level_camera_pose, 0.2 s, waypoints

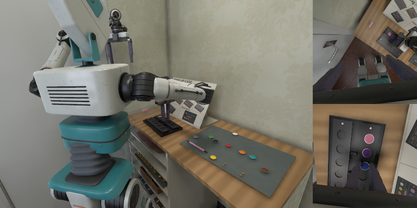R 36 439 930, 0 100 0, 87 0 50, 24. L -227 44 997, 0 100 0, 97 0 -25, 128. Base. Camera 480, -2 33 94, 100 7 0
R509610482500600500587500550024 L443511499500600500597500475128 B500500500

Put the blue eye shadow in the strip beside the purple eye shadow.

R509610482500600500587500550016
